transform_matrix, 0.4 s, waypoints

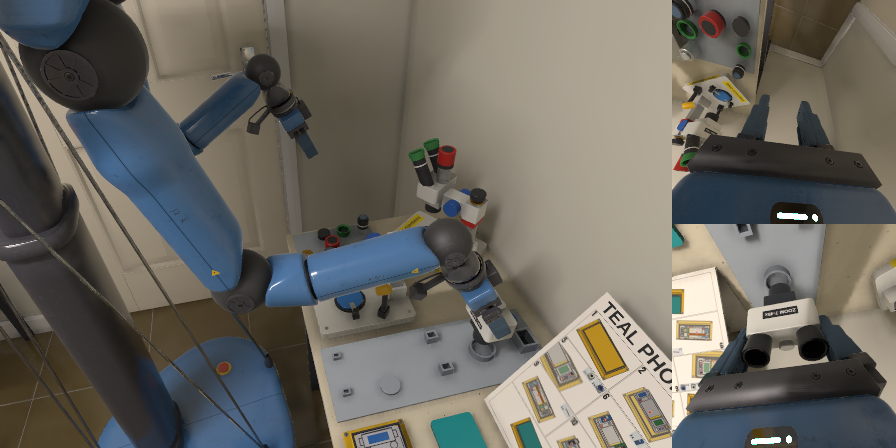R 599 -328 137, 49 -6 -87, 12 99 0, 90. L 428 214 218, 40 0 -92, 1 100 0, 40. Base. Camera 160 -731 801, 26 72 -65, 94 -35 -1
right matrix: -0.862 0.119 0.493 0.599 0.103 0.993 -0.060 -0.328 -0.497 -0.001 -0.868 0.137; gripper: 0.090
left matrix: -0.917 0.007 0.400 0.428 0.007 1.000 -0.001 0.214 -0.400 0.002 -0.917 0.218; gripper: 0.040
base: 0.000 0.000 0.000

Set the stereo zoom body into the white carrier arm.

right matrix: -0.853 0.120 0.508 0.522 0.102 0.993 -0.062 -0.253 -0.512 -0.001 -0.859 0.236; gripper: 0.080
left matrix: -0.916 0.007 0.401 0.427 0.007 1.000 -0.002 0.215 -0.401 0.001 -0.916 0.219
